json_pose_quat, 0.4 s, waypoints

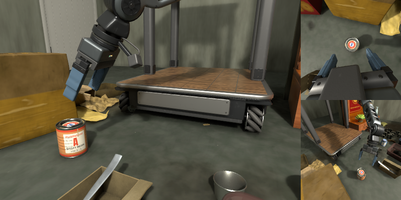R 668 -157 182, 9 -51 -86, -98 -19 1, 94. Camera 1022 190 279, -87 -41 -26, -42 91 -1
{"arm": {"position": [0.668, -0.157, 0.182], "rotation": [0.172, 0.745, -0.612, 0.204], "gripper": 0.094}}

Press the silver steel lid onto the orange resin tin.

{"done": true}
